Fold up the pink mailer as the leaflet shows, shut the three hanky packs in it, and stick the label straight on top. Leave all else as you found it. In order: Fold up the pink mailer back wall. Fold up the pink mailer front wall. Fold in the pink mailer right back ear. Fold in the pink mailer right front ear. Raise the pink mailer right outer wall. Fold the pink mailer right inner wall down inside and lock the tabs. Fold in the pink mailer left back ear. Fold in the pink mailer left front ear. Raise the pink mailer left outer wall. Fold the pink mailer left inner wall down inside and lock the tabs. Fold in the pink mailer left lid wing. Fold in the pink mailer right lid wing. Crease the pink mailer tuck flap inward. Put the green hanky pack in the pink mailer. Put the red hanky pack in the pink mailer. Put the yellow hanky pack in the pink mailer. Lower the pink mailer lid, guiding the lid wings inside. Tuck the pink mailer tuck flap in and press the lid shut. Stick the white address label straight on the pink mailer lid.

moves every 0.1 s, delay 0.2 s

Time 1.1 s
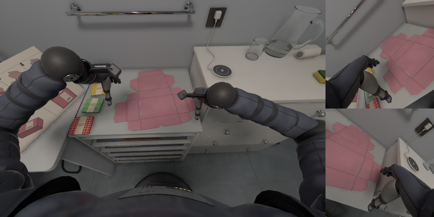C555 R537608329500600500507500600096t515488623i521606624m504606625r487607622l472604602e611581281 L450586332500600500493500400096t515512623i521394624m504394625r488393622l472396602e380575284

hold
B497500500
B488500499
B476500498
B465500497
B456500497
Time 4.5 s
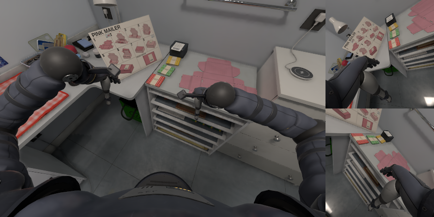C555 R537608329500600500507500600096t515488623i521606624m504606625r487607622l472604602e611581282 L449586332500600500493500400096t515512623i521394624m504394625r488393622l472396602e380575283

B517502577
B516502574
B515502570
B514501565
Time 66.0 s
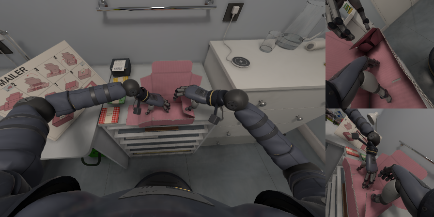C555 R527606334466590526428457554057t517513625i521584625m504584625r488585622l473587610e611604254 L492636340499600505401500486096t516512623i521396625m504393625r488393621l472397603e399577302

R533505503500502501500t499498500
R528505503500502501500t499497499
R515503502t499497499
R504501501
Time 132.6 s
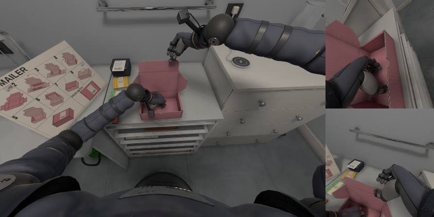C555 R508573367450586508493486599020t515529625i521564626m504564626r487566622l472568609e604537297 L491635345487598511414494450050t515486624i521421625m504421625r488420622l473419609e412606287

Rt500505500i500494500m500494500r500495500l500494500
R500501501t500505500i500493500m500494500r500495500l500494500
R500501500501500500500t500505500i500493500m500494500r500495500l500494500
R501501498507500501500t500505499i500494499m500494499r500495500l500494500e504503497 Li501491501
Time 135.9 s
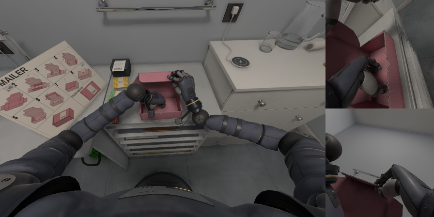C555 R509589356444514582499401516004t515534625i524551626m504555625r487556623l472554610e606593278 L491635345487598511414494450049t515486624i521421626m504421625r488420622l473419609e411606287

Rt500491500i496526495m500511500r500519497l501518499
Ri496521495m500510500r501509498
Ri498503501m500507500r501500500l500502499
Ri500493503 Li502492500
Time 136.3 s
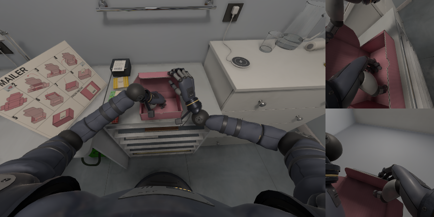C555 R509589356444515582499401517038t515521625i522577623m504570625r486575621l473574610e606593278 L491635345487598511414494450050t515486624i522421625m504421625r488420622l473419609e412606287

Ri501489503
Rm500498500r500498500 Li501492501
R502501500i500493500m500497500
R509497490i500493500m500496500
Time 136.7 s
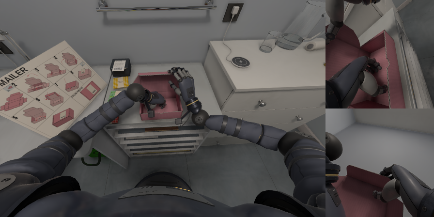C555 R509590356444515582499401517040t515522625i521576625m504576625r487573621l473575609e606593278 L491635345486598511414494450050t515486624i522420625m504421625r488420622l473419609e412606287

R516492480
R520489475i499495500
R519490476
R511494486
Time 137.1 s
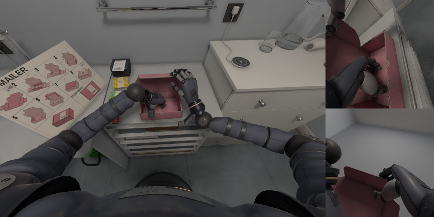C555 R513587349444515582498402517035t515522625i521570626m504572625r487572621l472575609e613590271 L491635344487599511414494450050t515486624i521421625m504421625r488420622l473419609e412606287

Rt500500499i500502500
R500501502i500503500
hold
R501501502499500500500i500502500 L499506499t500504500i502488500m500496500r500496500l500496500
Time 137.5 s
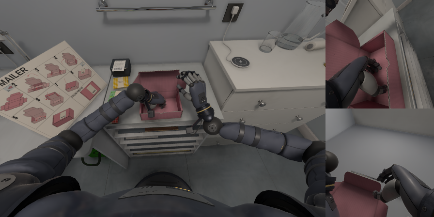C555 R517585344444515582499402517034t515522625i521569625m504572625r487572621l472575609e616589268 L491635344487598511414494450050t515486624i521421625m504421625r488420622l473419609e412606287

R506499503494504498500 L499492499t500512500i502478499m500487500r500488500l500488498
R510496504488508496500 L499475499498499502500t500520500i502467496m500480500r500480500l500483495
R512494503486508494500 L494459496500494500500t501522499i500476495m500477500r500480500l500482493
R513494502485507492500 L487456489500488498500t501516498i498493498
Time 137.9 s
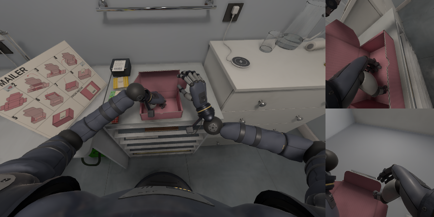C555 R519584344448521583497403524035t515522624i521572626m504572625r487572621l472575609e618587266 L490633344485598510414492450068t514492624i523405625m504413626r488412622l472411609e412605288

R513495502486505490500e512475503 L477465482500485497500i498504502r500492499
R513496504486504489500 L468476478500485497500
R513497506487502487500 L463488474500485497500t500501500i500501500
R513499505488500486500 L460496473500484498500
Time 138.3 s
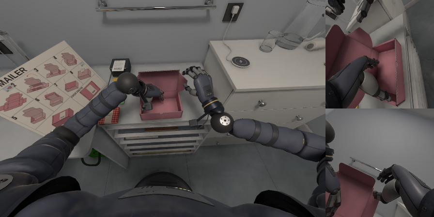C555 R525583346460545580489411544035t515522624i521572626m504572625r487572621l472575609e623577267 L483616338487599508424495435096t515511623i521394624m504394626r488394622l472396602e405602287

R514500505489499485500 L458499477500484498500
R514501505490497485500 L457500486500485497500
R512503506490495485500 L458505504500485497500
R510504506490494486500 L460509521500484497500
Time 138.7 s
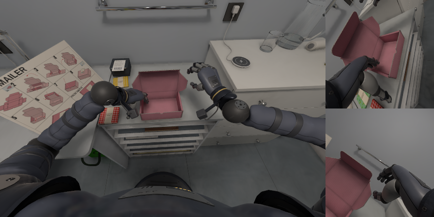C555 R531583348472565570471425559035t515522624i521572626m504572625r487572621l472575609e627564268 L465613328490599506441499419096t515512623i521395624m504394626r488393621l472396602e389600272

R508504506490493486500 L465511532501484497500
R508505505491492487500 L469511537501485498500
R508505505491490487500e500468505 L472511540501485498500
R507506505491489488500 L474510541501484497500
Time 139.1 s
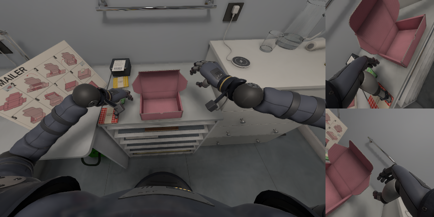C555 R536585350481580557450442564035t515522624i521572626m504572625r487572621l472575609e629552268 L449617337494600504462502408096t515512623i521395624m504394626r488393621l472396602e384598266

R506506505491489489500 L474510541501484497500
R506506505491488490500 L475509541501485497500
R505505504492488492500 L477509538501486497500
R505505504492488493500 L480508535501487498500
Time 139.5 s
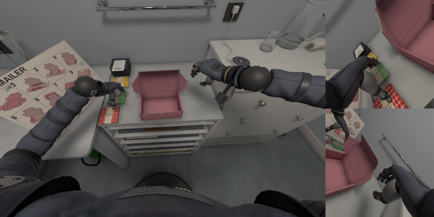C555 R540588352489590542429463560035t515522624i521572626m504572625r487572621l472575609e627538271 L436622358498600504488503401096t515512623i521395624m504394626r488393621l472396602e388600270

R506506504493488494500e490479509 L486506526501490499500
R506505505494489496500 L493503512
R505507503493488497500 L499501502501499500500
R504507503493485499500
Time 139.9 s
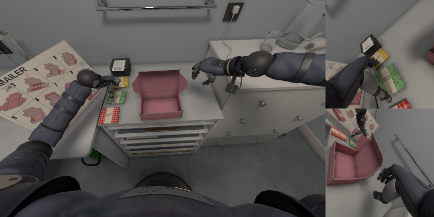C555 R542591353490595530417476550035t515522624i521572626m504572625r487572621l472575609e623530275 L430625369500600504502504400096t515512623i521395624m504394626r488393621l472396602e392601275

R503508504493483501500
R503509505494483504500
R503509505495484506500
R503510505496485509500
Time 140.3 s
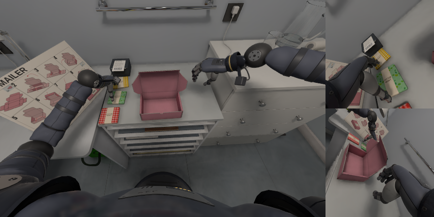C555 R544594355485597519408479533035t515522624i521572626m504572625r487572621l472575609e622540279 L430625369500600505502505400096t515512623i521395624m504394626r488393621l472396602e392601274

R503509505496486512500
R503509505497488514500
R503509505499491514500
R502506502499495509500
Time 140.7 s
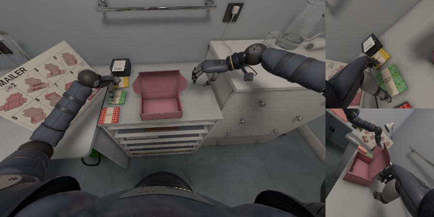C555 R544598356467594508407467514035t515522624i521572626m504572625r487572621l472575609e618552284 L430625369500600505502505400096t515512623i521395624m504394626r488393621l472396602e392601274

hold
R499500500
R499500500500500500500
hold
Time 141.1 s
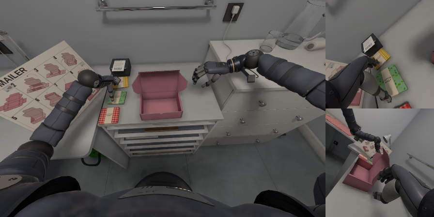C555 R544600357457590504410456509035t515522624i521572626m504572625r487572621l472575609e617556285 L430625369500600505502505400096t515512623i521395624m504394626r488393621l472396602e392601274

hold
hold
R500500499
R500499498 L500499499
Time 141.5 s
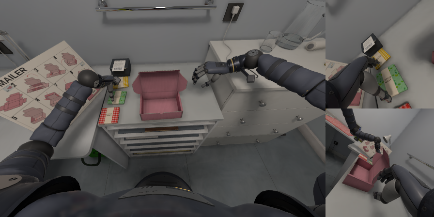C555 R544600357456590504410456509035t515522624i521572626m504572625r487572621l472575609e617556285 L430625369500600505502505400096t515512623i521395624m504394626r488393621l472396602e392601274

hold
hold
hold
L501515500500501500500
L501529500500503500500
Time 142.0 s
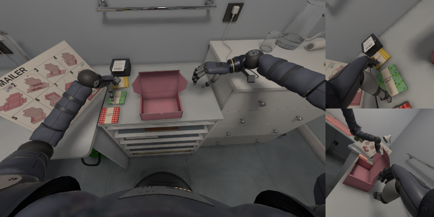C555 R544600357457590504410456509035t515522624i521572626m504572625r487572621l472575609e617556285 L430625368500600505502505400096t515512623i521395624m504394626r488393621l472396602e392601274

L500530499
L499522500
L500512500
hold
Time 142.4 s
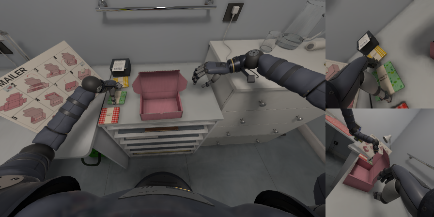C555 R544600357457590504410456509035t515522624i521572626m504572625r487572621l472575609e617556284 L430635368500600505499505400096t515512623i521395624m504394626r488393621l472396602e393604271

hold
Lt500496501i500508501m500504499r500505500l500503502
Li500510502m500505500r500506500
Lt500496501r500506500
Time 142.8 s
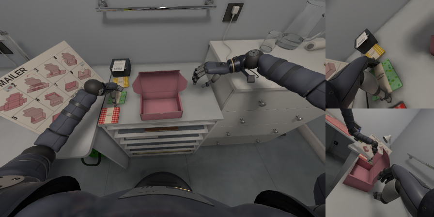C555 R544600357457590504410456509035t515522624i521572626m504572625r487572621l472575609e617556285 L430637368500600505499505400096t515512623i521399625m504396625r488396621l472397603e393604271

Lt500491501i500507500m500506500r500506500l500503502
Li500505500r500506500l500504502
Lt500492501i500505500m500505500r500506500
Lt500492501i500506500m500505500r500506500
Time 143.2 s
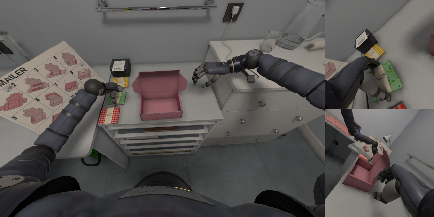C555 R544600357457590504410456509035t515522624i521572626m504572625r487572621l472575609e617556285 L430637368500600505499505400089t515508623i521405625m504402625r488402621l473401605e393604271

L500501500t500491501m500505500r500506500l500502501
Li500506500m500505500r500506501
Lt500496501i500507500m500505500r500506501l500502501
Lm500505500r500506500l500504502
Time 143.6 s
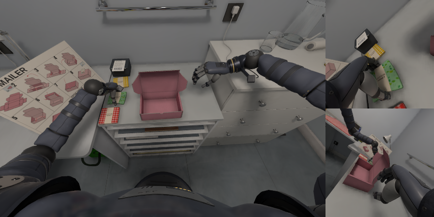C555 R544600357457590504410456509035t515522624i521572626m504572625r487572621l472575609e617556285 L430637368500600504499504400082t515505624i521409625m504407625r488408621l473403606e393604271

Li500507501m500505500
Li500507501m500505500r500505500l500504502
Lt500497501m500505500r500505500l500504501
Lm500505500r500505500l500504501
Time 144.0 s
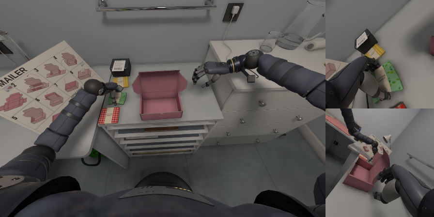C555 R544600357457590504410456509035t515522624i521572626m504572625r487572621l472575609e617556285 L430637368500600505499505400078t515506624i521414626m504412625r488412621l473407608e393604271

Lm500505500r500505500l500505500
Lt500497501i500504500m500505500r500505500l499501500
Lt500498501m500505500r500505500l499499499
Li500504500m500505500r500505500l499497498
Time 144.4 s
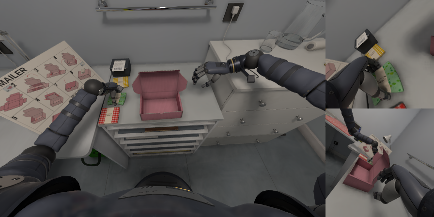C555 R544600357457590504410456509035t515522624i521572626m504572625r487572621l472575609e617556285 L430637368500600505499505400075t515507624i521417626m504417625r488417621l474417611e393604271

Li500504500m500505500r500505500l499497498
Lt500498501i500504500m500505500r500505500l499497498
Lt500499500i500505499m500506499r500505500l499492498
Li500506499m500506499r500505500
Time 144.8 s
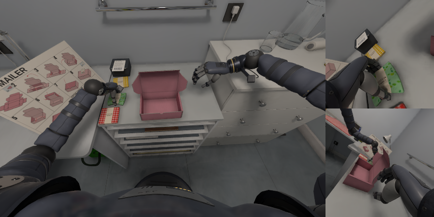C555 R544600357457590504410456509035t515522624i521572626m504572625r487572621l472575609e617556285 L430637368500600505499505400073t515508624i521420626m504421626r488421622l474418611e393604271

Lt500499501m500506500r500505500
Li500505500m500505500r500505500
Lm500505500r500505500
Li500505500m500506499r500506500
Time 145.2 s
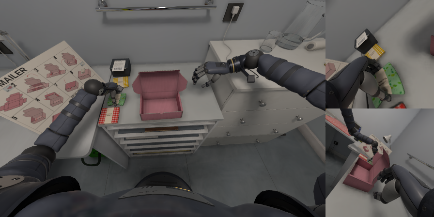C555 R544600357457590504410456509035t515522624i521572626m504572625r487572621l472575609e617556285 L430637368500600505499505400071t515511623i521424625m504425626r488425622l473410609e393604271

Li500505500m500506499r500506500
Li500505500m500506499r500506499
Li500505500m500506500r500506499
Li500506500r500506499
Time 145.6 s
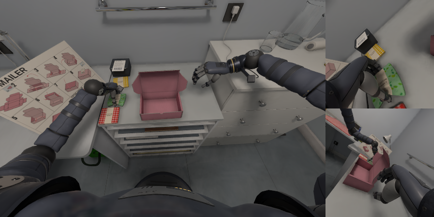C555 R544600357457590504410456509035t515522624i521572626m504572625r487572621l472575609e617556285 L430637368500600505499505400069t515512623i521428626m504429625r488430622l473410609e393604271

Li500506500m501506500r500506500
Li500507500m501506500
Li500507499m500506499r500506500
Li500508499m500507499r500507499
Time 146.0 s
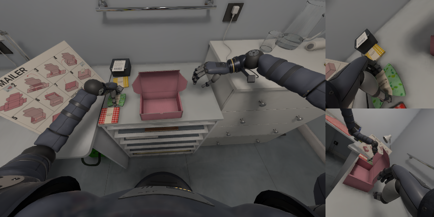C555 R544600357457590504410456509035t515522624i521572626m504572625r487572621l472575609e617556285 L430637368500600505499505400064t515512623i521432626m504434626r487434622l473410609e393604271

Li500508499m500507499r500507499
Lr500507499
Li500506500m500506500r500506499
Li500507500m500506500r500506499
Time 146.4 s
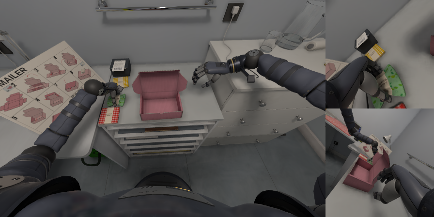C555 R544600357457590504410456509035t515522624i521572626m504572625r487572621l472575609e617556285 L430637368500600505499505400058t515513623i521439626m504440626r487440622l472410609e393604271

Lm500506500r500506499
Li500509499m500507499r500506500
Li500510499m500507499r500506500
Li500509498m500507499r500507499
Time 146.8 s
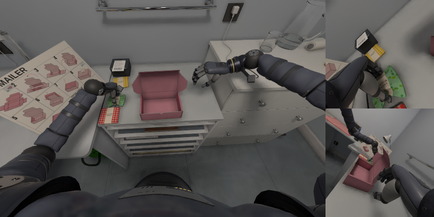C555 R544600357457590504410456509035t515522624i521572626m504572625r487572621l472575609e617556285 L430637369500600505499505400054t516513623i521443627m504445626r487443622l472410609e393604271

Li500509498m500507499r500508499
Lt500488503m501503498
Lt500480504i499507497m501503498r501505499
Lt500473504i499510496m501504497l501501500
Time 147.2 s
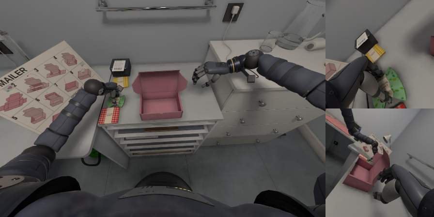C555 R544600357457590504410456509035t515522624i521572626m504572625r487572621l472575609e617556285 L430637369500600505499505400049t516514622i521450626m503450626r487449623l472410609e393604271

Lt500474504i499510496r501505498
R500500500
Ll500501500
Lt499483501l500502501
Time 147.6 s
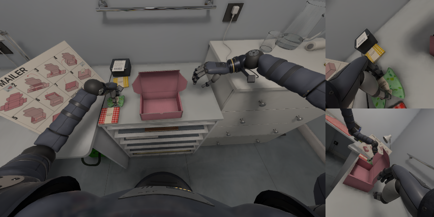C555 R544600357457590504410456509035t515522624i521572626m504572625r487572621l472575609e617556285 L430637368500600504499504400033t516503625i521456623m504453624r487451622l473411609e393604271

Lr501503499
hold
Lt500488501l500499500
Lt500488501m500501500l500498499
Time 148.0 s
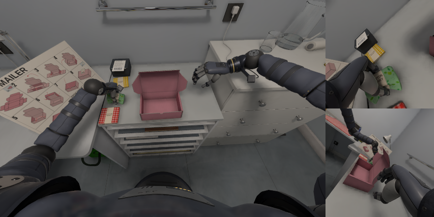C555 R544600357457590504410456509035t515522624i521572626m504572625r487572621l472575609e617556285 L430637368500600504499504400026t516497626i521457623m504454623r488454621l472412610e393604272

Li499504498
hold
hold
Lt500489500
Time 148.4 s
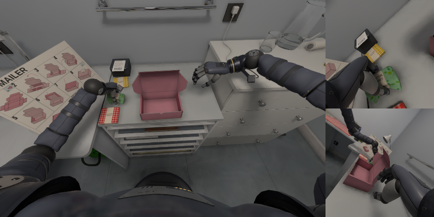C555 R544600357457590504410456509035t515522624i521572626m504572625r487572621l472575609e617556285 L430637368500600504499504400025t516496626i520458622m504455623r488455621l473413610e393604272

hold
hold
hold
L499501501
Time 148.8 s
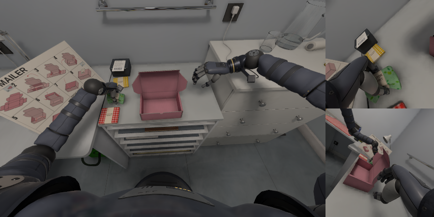C555 R544600357457590504410456509035t515522624i521572626m504572625r487572621l472575609e617556285 L430637368500600504499504400023t516495626i520458622m504455623r488455621l473413610e393604272

L499493501
L499482501t500490500
L500470501t500479497i500504498m500503500
L500465500
L500476500
